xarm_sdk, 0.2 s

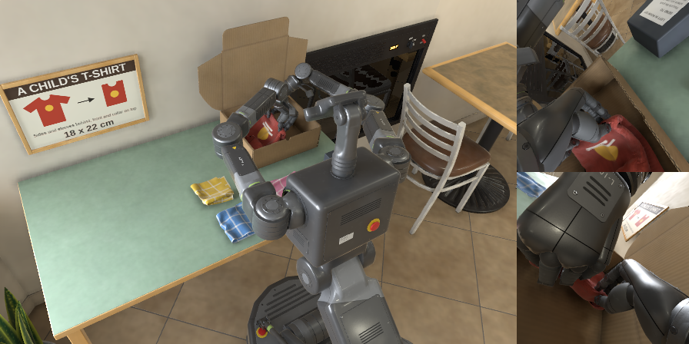R 646 -142 95, 12 21 -97, 10 97 23, 2, tips 15 34 125, 25 50 126, 3 53 127, -13 48 122, -28 49 110. L 534 -141 96, 11 22 -97, -4 98 21, 2, tips 15 -34 125, 23 -51 126, 3 -51 126, -13 -48 122, -27 -49 109. Base. Camera -522 639 1157, 59 -38 -71, -50 -87 4
right.set_servo_cartesian([646.0, -141.7, 94.5, 166.8, 5.3, 172.6])
right.set_gripper_position(19)
right.move_thumb(14.8, 34.2, 125.3)
right.move_index(24.8, 50.2, 125.7)
right.move_middle(3.0, 52.6, 126.8)
right.move_ring(-12.8, 47.6, 121.8)
right.move_little(-28.0, 49.0, 109.7)
left.set_servo_cartesian([533.9, -140.6, 95.6, 167.6, 6.9, -179.3])
left.set_gripper_position(17)
left.move_thumb(14.7, -34.3, 124.7)
left.move_index(22.9, -51.1, 125.9)
left.move_middle(3.2, -51.3, 126.1)
left.move_ring(-13.1, -47.7, 121.5)
left.move_little(-27.2, -48.8, 109.4)
base.move(0.0, 0.0, 0.0)

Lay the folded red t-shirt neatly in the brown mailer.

right.set_servo_cartesian([646.4, -146.3, 91.1, 167.5, 5.6, 172.6])
right.set_gripper_position(0)
right.move_thumb(17.0, 58.3, 116.3)
right.move_index(19.8, 36.3, 120.6)
right.move_middle(4.7, 44.0, 122.9)
right.move_ring(-12.7, 48.0, 122.0)
right.move_little(-27.9, 48.9, 109.7)
left.set_servo_cartesian([533.2, -145.6, 92.3, 168.5, 7.1, -179.2])
left.set_gripper_position(0)
left.move_thumb(17.6, -55.9, 116.8)
left.move_index(20.3, -38.9, 120.6)
left.move_middle(4.2, -43.8, 122.4)
left.move_ring(-12.8, -47.8, 122.1)
left.move_little(-27.1, -48.7, 109.4)
